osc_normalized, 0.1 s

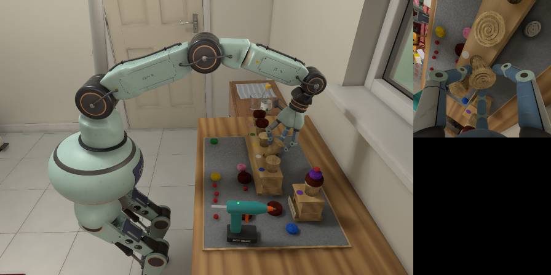R 577 -30 902, -31 0 -95, 95 -5 -31, 43, tips 0 -29 146, 26 15 146, -26 14 146. Base. Camera 305 -843 1487, 1 83 -56, 100 -3 -3

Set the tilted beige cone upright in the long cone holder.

[-0.024, -0.005, 0.021, 0.011, -0.113, 0.001, 0.60, 0.000, 0.000, 0.000, 0.000, 0.000, 0.000, 0.000, 0.000, 0.000, 0.000, 0.000, 0.000]
